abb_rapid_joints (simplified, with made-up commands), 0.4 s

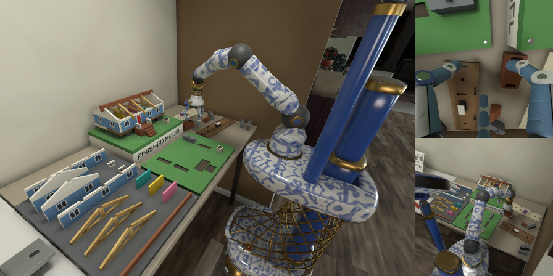R joints -16 47 -37 84 35 62 5, 585 -53 76, -2 8 -100, 82 -58 -6, 85, tips 0 -50 147, 44 25 147, -44 25 147. Torso joints 512. Base. Camera 52 821 558, 39 -77 -51, -87 -48 7
MoveAbsJ [-16.0,47.0,-37.3,84.3,34.7,62.3,5.1], v10, fine, tool0;
g_MoveTo 85.0;
Set_thumb [0.0,-50.3,146.7];
Set_index [43.8,25.1,146.7];
Set_middle [-44.0,25.2,146.8];
Set_torso [511.8];
Set_base [0.0,0.0,0.0];

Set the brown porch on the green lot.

MoveAbsJ [-7.0,57.5,-30.4,62.8,30.7,67.6,-13.2], v300, fine, tool0;
g_MoveTo 84.8;
Set_thumb [0.0,-50.9,146.8];
Set_index [43.8,25.0,146.7];
Set_middle [-44.2,25.6,146.8];
Set_base [-0.1,0.0,0.0];
